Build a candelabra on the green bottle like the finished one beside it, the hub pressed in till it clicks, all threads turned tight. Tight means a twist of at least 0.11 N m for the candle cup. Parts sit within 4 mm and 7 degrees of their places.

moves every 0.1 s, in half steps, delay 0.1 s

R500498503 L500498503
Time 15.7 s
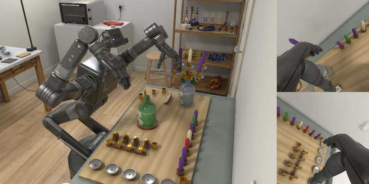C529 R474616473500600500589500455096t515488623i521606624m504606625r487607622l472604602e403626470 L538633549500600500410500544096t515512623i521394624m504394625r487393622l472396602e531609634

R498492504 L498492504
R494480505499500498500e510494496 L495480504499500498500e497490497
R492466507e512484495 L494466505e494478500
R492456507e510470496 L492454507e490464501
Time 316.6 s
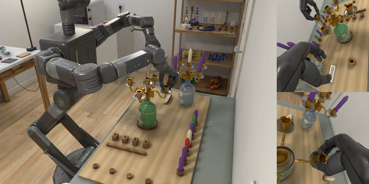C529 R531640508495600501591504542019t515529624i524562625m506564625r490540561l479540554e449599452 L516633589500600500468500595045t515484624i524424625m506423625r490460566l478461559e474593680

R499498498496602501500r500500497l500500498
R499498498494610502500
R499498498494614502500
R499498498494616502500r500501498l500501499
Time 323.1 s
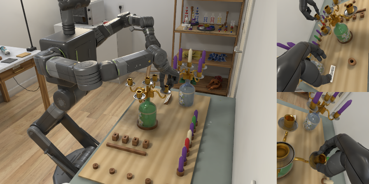C529 R532640508495600501586504551019t513526624i524560625m506561625r490540563l479539557e448592452 L516633589500600500468500595045t515484624i524424625m506423625r490460566l478461559e474593680

R496498501496598501500t505517496r500500497l500500498e511454525
R497500500494604502500
R497500500494612502500m499491496r500500497l500501498
R498500501491616502500
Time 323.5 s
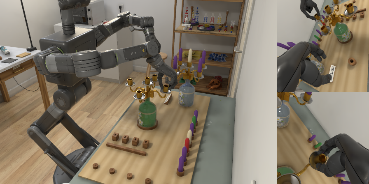C529 R532640508495600502599506485019t514526624i524560626m507561625r490540560l479539554e452584459 L516633589500600500468500595045t515484624i524424625m506423625r490460566l478461559e474593680

R497500500491616502500r500501498l500501498e554476593
R496500501493616504500
R497498500493616504500
R497496500493616504500i497488496m500492497r499501499l500501499
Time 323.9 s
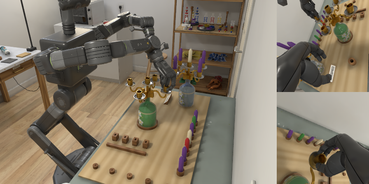C529 R532640508495600503559505419019t515526624i524560626m506560625r490541558l478541552e462582477 L516633589500600500468500595045t515484624i524424625m506423625r490460566l478461559e474593680

R496496498493614504500
R496496498493606504500
R495498497494598505500t504518495i498490496r500501499e529538607
R496498498497574503500e518520591
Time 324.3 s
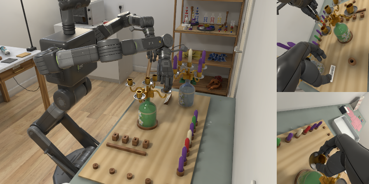C529 R532641508495600502489501401019t514525624i523559626m506560625r490541557l478542552e469589497 L516633589500600500468500595045t515484624i524424625m506423625r490460566l478461559e474593680

R496496498498540501500
hold
hold
R499496498500500500500
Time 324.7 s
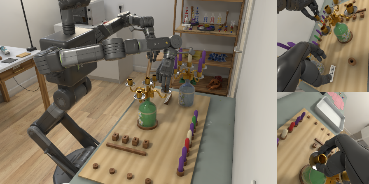C529 R532641508494600502464500407019t514525624i523560625m506560625r490542556l478542551e470590503 L516633589500600500468500595045t515484624i524424625m506423625r490460566l478461559e474593680

Rt504514497i499492498m500495498r500501500
R497496500500498500500t501505499i500497499m500498499
R497498500500496500500t500499500i500501500m500501500r500499500
R499498498503492500500t500499500m500501500r500499500
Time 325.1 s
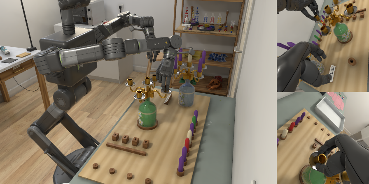C529 R532641508494600502465500406021t514525624i524560626m506560625r490543556l478542551e470590503 L516633589500600500468500595045t515484624i524424625m506423625r490460566l478461559e474593680

R499498498503482500500t500498500i499502500m500502500e497496479
R497498500503454500500t500498500i500502500m500502500e491494444
R496498501504424499500t500495500i500507500m500507500r500500501l500499501
R496494501506404498500t501495500i500510500m500512500r500498503l500498504
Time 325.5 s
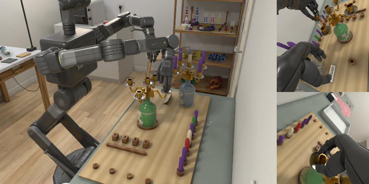C529 R532641508494600502494502400028t514521624i523564626m506565626r490542557l478541552e468588493 L516633589500600500468500595045t515484624i524424625m506423625r490460566l478461559e474593680

R496496501506396498500t501498500i500508500m500509500r500499506l500499503
R496496501506392498500t501502500m500504500r500499504
R496498501507390496500r500500503l501498503e456506398
R496498501507390496500m500499500r500500502l501498503
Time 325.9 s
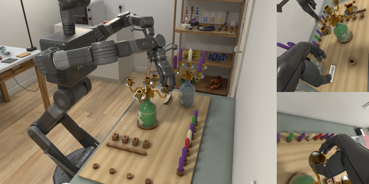C529 R532640508495600502563505422037t515521624i523572626m506573626r490540562l478540555e461585473 L516633589500600500468500595045t515484624i524424625m506423625r490460566l478461559e474593680

R494498500507390499500r500500502l501499503
R496500498507390499500r500500502
R496498498509390498500r500500502l500500501e457532432
R496498498507394496500r500500502l500500501 Le500504500
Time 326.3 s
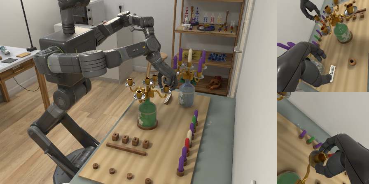C529 R532640508494600502599506487036t515521624i523572626m506572626r490540565l479538558e452590457 L516633589500600500468500595045t515484624i524424625m506423625r490460566l478461559e474593680

R497498500506400498500
R499494498506402498500l500501501
R497502500507404499500
R497500497506404498500
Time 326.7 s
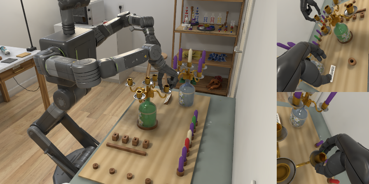C529 R531640508494600502585504552036t515521624i523572626m506572625r490540566l478539559e449598452 L516633589500600500468500595045t515484624i524424625m506423625r490460566l478461559e474593680

R497498497506400498500
R497498497506396498500
R497498500506392498500
R497500503506398498500e563494594
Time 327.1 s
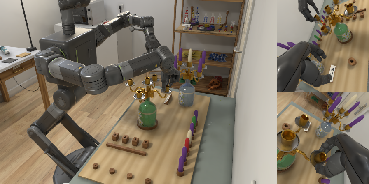C529 R532640508494600501532500595036t515521624i523572626m506572625r490540566l478539560e457605462 L516633589500600500468500595045t515484624i524424625m506423625r490460566l478461559e474593680

R497498503506430498500
R497496500503468497500
hold
hold
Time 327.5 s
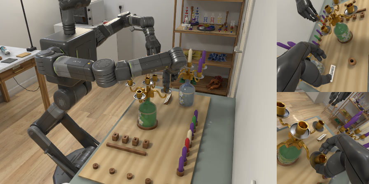C529 R531640509495600503501497600036t515521624i523572626m506572626r490540566l478539560e463604471 L516633589500600500468500595045t515484624i524424625m506423625r490460566l478461559e474593680

hold
hold
R498498501497502500500t500502500i500497500m500497500
R500498500497504500500t500505500i500494500m500495500
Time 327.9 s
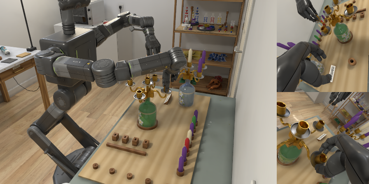C529 R531640509495600502502498600035t515522624i523571626m506572626r490540566l478539560e463603471 L516633589500600500468500595045t515484624i524424625m506423625r490460566l478461559e474593680

Rt500505500i500494500m500495500
R497498497500506500500t500505500i500494500m500494500
R496498498500510500500t500504500i500494500m500494500
R496498498500516500500t500504500i500494500m500494500
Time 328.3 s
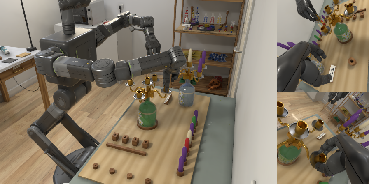C529 R532640509495600501506499600023t515527625i523564626m506565626r490540566l478539560e462603470 L516633589500600500468500595045t515484624i524424625m506423625r490460566l478461559e474593680

R496498498497536500500t500504499i500497499m500498499
R497500497496560501500t501512497i499496498m500496498r500500498l501500498e462496441
R497500497496584501500t502518494i499493497m499493496r500500497
R497498497496598501500t502518494i499492497m499492496r500500497l501500497e445468434
